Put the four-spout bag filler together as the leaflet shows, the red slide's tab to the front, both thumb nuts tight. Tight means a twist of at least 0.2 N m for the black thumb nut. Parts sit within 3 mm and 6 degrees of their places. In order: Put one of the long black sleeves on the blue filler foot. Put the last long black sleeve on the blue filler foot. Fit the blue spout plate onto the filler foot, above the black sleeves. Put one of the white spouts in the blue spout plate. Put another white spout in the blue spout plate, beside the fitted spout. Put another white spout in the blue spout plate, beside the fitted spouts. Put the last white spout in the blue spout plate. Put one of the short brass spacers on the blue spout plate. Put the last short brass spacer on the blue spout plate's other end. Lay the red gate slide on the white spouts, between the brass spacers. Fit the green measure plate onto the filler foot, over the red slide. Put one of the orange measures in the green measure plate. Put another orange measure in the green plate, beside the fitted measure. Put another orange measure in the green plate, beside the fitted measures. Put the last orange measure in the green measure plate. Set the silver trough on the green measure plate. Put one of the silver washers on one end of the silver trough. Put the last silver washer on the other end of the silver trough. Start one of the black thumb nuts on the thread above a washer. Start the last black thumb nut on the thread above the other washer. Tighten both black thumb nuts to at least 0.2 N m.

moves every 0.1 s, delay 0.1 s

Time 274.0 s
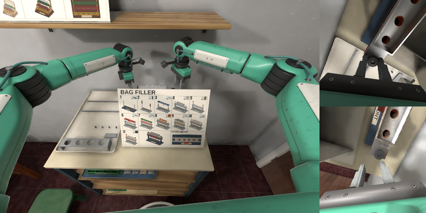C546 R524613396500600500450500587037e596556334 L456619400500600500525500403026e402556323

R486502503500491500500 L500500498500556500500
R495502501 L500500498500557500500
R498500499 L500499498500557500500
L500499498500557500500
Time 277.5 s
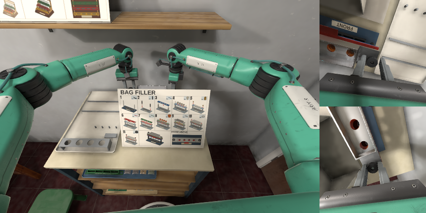C546 R519620398500600500532500595025e589559336 L455618400500600500402500481034e402557323

R500498497500553500500 L500498498500443500500
R500498497500552500500 L500498498501443500500
R500498497499552500500 L500498498501444500500
R499498497499553500500 L500499498501444499500
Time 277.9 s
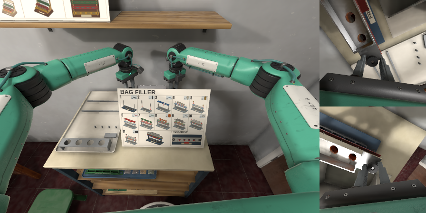C546 R519620398500600500589500546025e589559336 L455618400499600500449500414034e402556323

R499498497499553500500e495502502 L500499498500443499500e504498502
R499498497500552500500 L499499498500443500500
R499498497500552500500 L499498499500443500500
R499498497499553500500 L500499498500443500500
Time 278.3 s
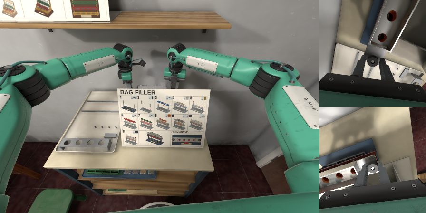C546 R519620398500600500596500472025e589560336 L455618400500600500528500404034e402555323

R499498497499553500500 L500499498500443500500
R499498497500553500500 L500499498500443500500
R499498497500552500500 L500499499501443500500
R498498497499552500500 L499499499501444500500
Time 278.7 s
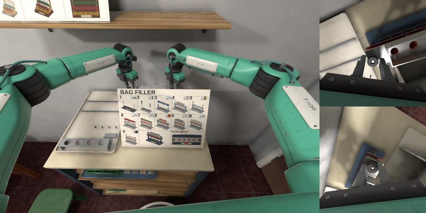C546 R519620398500600500549500413025e589560336 L455618400500600500590500457034e402555323

R498498497499553501500 L499499498500444500500
R498498498500553501500e497498501 L499499498500443500500
R499498498500549500510 L500499498500443500500e506496502
R499498498500531500509 L500498499500443500500
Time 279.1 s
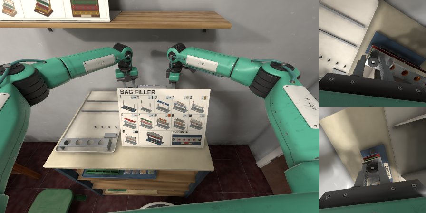C546 R519620398500600500475500403026e589559336 L455618400500600500593500538034e402554323

R499498499500507500500 L500497499500443500500
R500500499500478500500 L500500498500443500500
R500499499500456500500 L500499499500444500500
R500499499500445500500 L499499499500444500500
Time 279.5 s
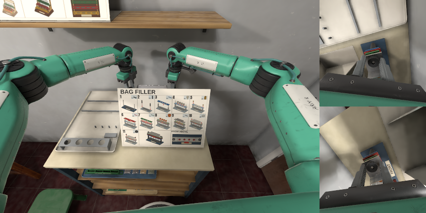C546 R519620398500600499479499402034e588558337 L455618400500600500534500594034e402552323

R500499499500443500500 L500499499500443500500
R500499498500443500500 L500499499500443500500
R500499498500443500500 L500499499500447500478
R501499499500443500500 L500499498500466500500
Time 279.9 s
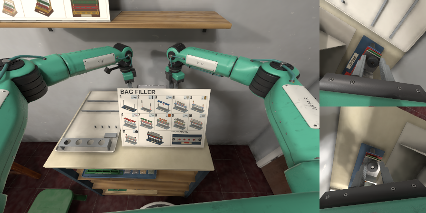C546 R519620398500600499558499419034e588559337 L455618400500600500455500589034e403551324

R500499499501443501500 L500499498500491500500
R500499499501443501500 L500499499500521500500
R500499499500443500500 L500499499500545500500
R500499499500443500500 L500499499500555500500
